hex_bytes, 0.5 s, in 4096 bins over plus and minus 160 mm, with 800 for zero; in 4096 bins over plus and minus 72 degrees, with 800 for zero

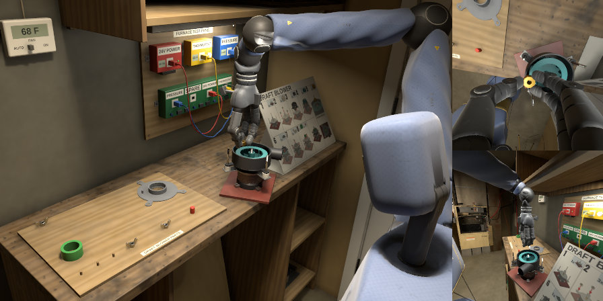R 67 464 1082, -1 100 -1, 54 1 84, 13, tips 0 -18 176, 15 17 178, -15 17 177. Base. Camera 654, 2 42 91, 100 -4 0

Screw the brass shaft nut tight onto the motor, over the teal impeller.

6FFA708D87FF80374CFF9800800800800800800800800800800800800
